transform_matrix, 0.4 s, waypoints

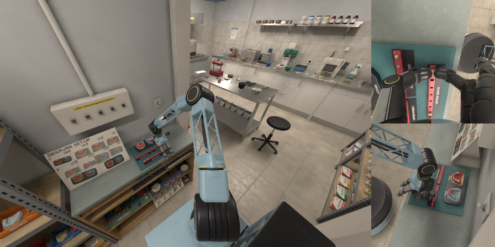R 704 -85 21, -13 -6 -99, -99 -8 14, 3, tips 0 -14 158, 30 107 170, 0 12 160, -30 108 170. Camera 10 155 914, 63 -44 -64, -57 -82 0
matrix: 0.082 -0.988 -0.132 0.704 -0.996 -0.075 -0.056 -0.085 0.045 0.136 -0.990 0.021; gripper: 0.003; thumb: 0.000 -0.014 0.158; index: 0.030 0.107 0.170; middle: 0.000 0.012 0.160; ring: -0.030 0.108 0.170

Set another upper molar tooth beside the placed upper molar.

matrix: 0.082 -0.988 -0.133 0.704 -0.996 -0.075 -0.056 -0.085 0.045 0.137 -0.990 0.028; gripper: 0.000; thumb: 0.000 -0.012 0.157; index: 0.030 0.097 0.175; middle: 0.000 0.006 0.158; ring: -0.030 0.099 0.175
